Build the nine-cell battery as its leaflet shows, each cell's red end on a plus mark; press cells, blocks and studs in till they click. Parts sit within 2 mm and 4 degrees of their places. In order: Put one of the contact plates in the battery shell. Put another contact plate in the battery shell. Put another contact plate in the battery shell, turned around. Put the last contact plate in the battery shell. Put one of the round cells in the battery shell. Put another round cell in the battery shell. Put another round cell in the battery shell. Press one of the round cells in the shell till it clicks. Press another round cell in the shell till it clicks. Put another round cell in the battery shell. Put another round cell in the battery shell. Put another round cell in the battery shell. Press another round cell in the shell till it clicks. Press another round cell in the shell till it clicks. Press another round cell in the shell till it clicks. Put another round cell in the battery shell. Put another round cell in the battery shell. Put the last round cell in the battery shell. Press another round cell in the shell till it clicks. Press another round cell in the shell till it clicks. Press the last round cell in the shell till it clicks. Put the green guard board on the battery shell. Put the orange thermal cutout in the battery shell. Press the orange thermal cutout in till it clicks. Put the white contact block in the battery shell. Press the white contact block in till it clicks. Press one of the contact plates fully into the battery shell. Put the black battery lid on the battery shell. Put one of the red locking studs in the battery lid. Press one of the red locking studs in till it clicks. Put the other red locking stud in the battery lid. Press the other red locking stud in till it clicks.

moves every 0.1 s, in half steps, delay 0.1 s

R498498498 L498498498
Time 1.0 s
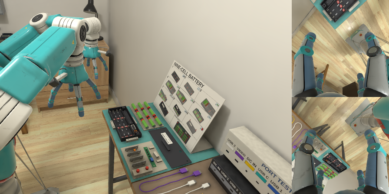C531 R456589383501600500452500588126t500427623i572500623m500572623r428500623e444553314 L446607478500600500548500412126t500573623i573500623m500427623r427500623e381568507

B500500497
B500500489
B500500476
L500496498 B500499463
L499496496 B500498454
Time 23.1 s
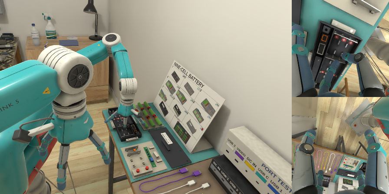C531 R472588328501600500505500600126t500427623i572500623m500572623r428500623e425553275 L494656439500600500489500401012t500513623i593500611m500488623r408500612e468582503

L507498476500578498500r497500497
L507498476500578500500r497500497
L505498476500578500500r497500497e514506481
L505498478500580500500e514508481
L507496478500578500500e513508485
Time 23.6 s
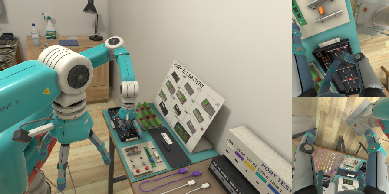C531 R472589328501600500505500600126t500427623i572500623m500572623r428500623e425553275 L496657432500600500425500434012t500513623i596500609m500488623r407500611e472585498

L505498478500578500500e515512482
L505498478500578500500e513512485
L507498478498578500500e512508481
L507496478498578500500e511506483
L505496478500578500500
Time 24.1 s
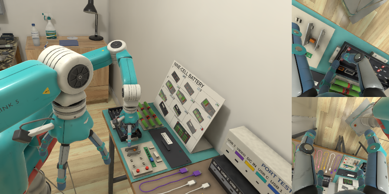C531 R472589328501600500505500600126t500427623i572500623m500572623r428500623e425553275 L498656426500600500400500502012t500513623i596500609m500488623r407500611e475587493

L505498478500578498500
L507500476500578498500
L507498474500578500500
L509498474500578500500
L510502469500580500500
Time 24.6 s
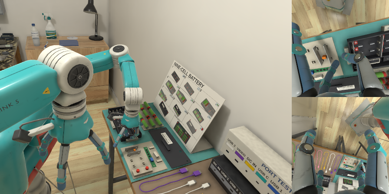C531 R472589328501600500505500600126t500427623i572500623m500572623r428500623e425553275 L501657419500600500427500568012t500513623i596500609m500488623r407500611e479591488

L510506469500576500500e514510468
L509506467500552500500
L508506470500526498500
L504504483
hold
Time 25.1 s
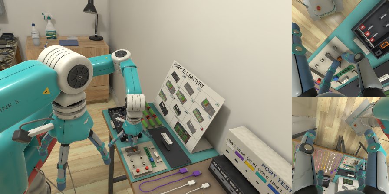C531 R472589328501600500505500600126t500427623i572500623m500572623r428500623e425553275 L503659412500600500460500592012t500513623i596500609m500488623r407500611e482594480

hold
L498498500500500500500
hold
L498500500
L498512500
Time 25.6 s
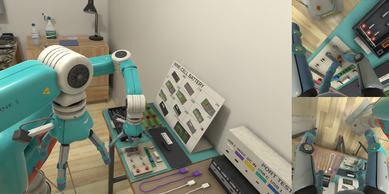C531 R472589328501600500505500600126t500427623i572500623m500572623r428500623e425553275 L503659412500600500460500592012t500513623i596500609m500488623r407500611e482594480

L498526500
L498526500
L498518500
hold
L498500498
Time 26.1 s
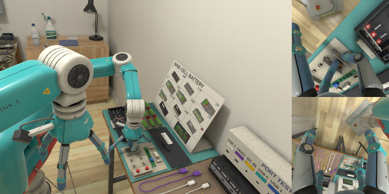C531 R472589328501600500505500600126t500427623i572500623m500572623r428500623e425553275 L503665412500600500460500591012t500513623i596500609m500488623r407500611e483597480

hold
hold
Lt500496500m500503500
Lt500495500m500504500
Lt500495500
Lt500495500m500504500
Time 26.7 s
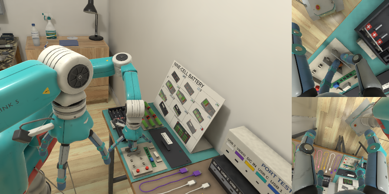C531 R472589328501600500505500600126t500427623i572500623m500572623r428500623e425553275 L503665412500600500460500591004t500508623i596500609m500491623r407500611e483597480

Lt500495500m500504500
Lt500496500m500504500
Lt500498499m500502499
Lt500495497i499500501m500507496r498500498
Lt500492495i495500504m500511493r501500500
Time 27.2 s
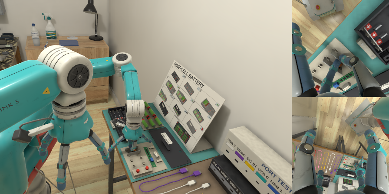C531 R472589328501600500505500600126t500427623i572500623m500572623r428500623e425553275 L503665412500600500460500591000t500505624i596500609m500493623r407500612e483597480

Lt500491494m500513492r503500502
L498496500i495500504r504500503
L498494500t500491494i495500504r503500502
L498490500t500491495i495500504
L500482500i494500504r501500500
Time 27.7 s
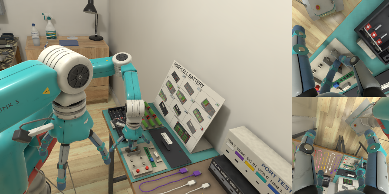C531 R472589328501600500505500600126t500427623i572500623m500572623r428500623e425553275 L503664412500600500460500591000t500504623i588500615m500494623r416500618e482597480

L498474502500498500500i494500504m500513492
L494466518500490500500i494500504
L487464534500478500500i494500503
L483474545500452500500
L482488547500430500500
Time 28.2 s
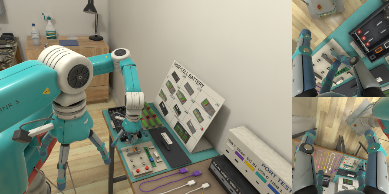C531 R472589328501600500505500600126t500427623i572500623m500572623r428500623e425553275 L501657418500600500443500582000t500504623i579500620m500494623r419500620e480592486

L483494545500420500500i496500502e478482542
L483496543500420500500e479482535
L484498540500420502500e479486535
L486498538500418502500
L485498536500418500500
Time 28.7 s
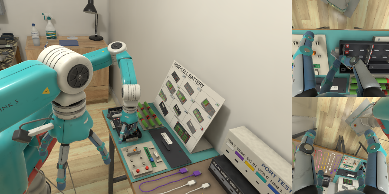C531 R472589328501600500505500600126t500427623i572500623m500572623r428500623e425553275 L497657430500600500402500520000t500504623i576500622m500494623r419500620e474588497

L485496536502418500500
L485496536502418500500
L487498534500418500500e477484526
L487498534500420500500
L487496534500420500500
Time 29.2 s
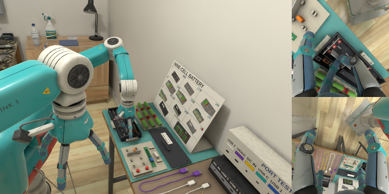C531 R472589328501600500505500600126t500427623i572500623m500572623r428500623e425553275 L494657439500600500416500447000t500504623i575500622m500494623r419500620e468585504

L487496536500418500500
L487498536500418500500
L485498536500420500500
L484498538500420500500e469490527
L485498542502418500500
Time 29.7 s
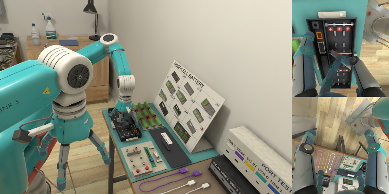C531 R472589328501600500505500600126t500427623i572500623m500572623r428500623e425553275 L490657449500600500476500403000t500504623i575500622m500494623r419500620e460584512

L483496543502418500500
L482500549500420500500
L481504551500428500500
L482506547500456500500
L485506536
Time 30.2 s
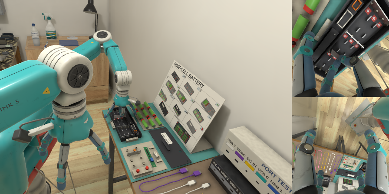C531 R472589328501600500505500600126t500427623i572500623m500572623r428500623e425553275 L486658462500600500539500408000t500504623i575500622m500494623r419500620e450584521

L492504520500498500500
hold
hold
hold
L498498500
L498502500
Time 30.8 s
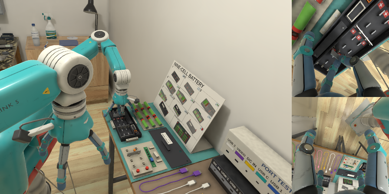C531 R472589328501600500505500600126t500427623i572500623m500572623r428500623e425553275 L485659464500600500540500409000t500504623i575500622m500494623r419500620e447585523

L498508498
L496508499
L498508498
L500506500e503496497
L500506502
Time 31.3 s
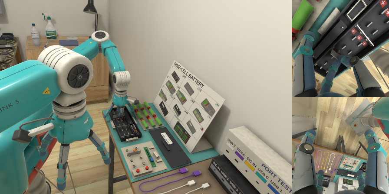C531 R472589328501600500505500600126t500427623i572500623m500572623r428500623e425553275 L484661464500600500540500408000t500504623i575500622m500494623r419500620e448585523

L500504500
L498506500
L500506500
L500506500
L498504500
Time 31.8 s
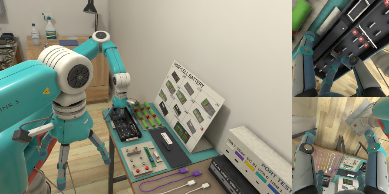C531 R472589328501600500505500600126t500427623i572500623m500572623r428500623e425553275 L485664464500600500540500408000t500504623i575500622m500494623r419500620e449586523

L498504500
L498504500
hold
hold
hold
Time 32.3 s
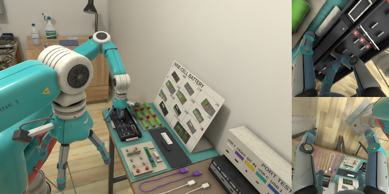C531 R472589328501600500505500600126t500427623i572500623m500572623r428500623e425553275 L485665464500600500540500408000t500504623i575500622m500494622r419500620e449586523

Lt500495497m500507496r498500499
L498494500t500499500m500501500r499500500
Lt500501500m500499500
L500492500t500502500m500497500
L500486500t500503499m500496499r501500500
L500480500t500506500i505500498m500495500r497500498
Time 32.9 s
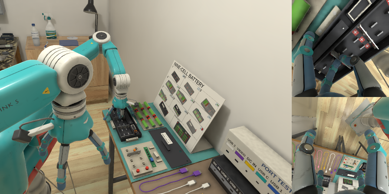C531 R472589328501600500505500600126t500427623i572500623m500572623r428500623e425553275 L485664464500600500540500408002t500507623i575500622m500492623r419500620e449586523

L498476500i512500494m500497500r490500494
L499474496t500504500i514500491r489500493
L507472476i511500492r491500493
L516474453m500499501r493500494
L523486429i505500496r497500497
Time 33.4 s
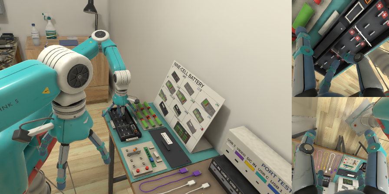C531 R472588328501600500505500600126t500427623i572500623m500572623r428500623e425553275 L486658461500600500540500408011t500513623i588500615m500488623r409500613e452584520

L532494413m500499500r494500494e573490431
L533498407e573492421
L532498405i504500497e566496418
L532498405r494500495e559500415
L534496404i503500497r497500497
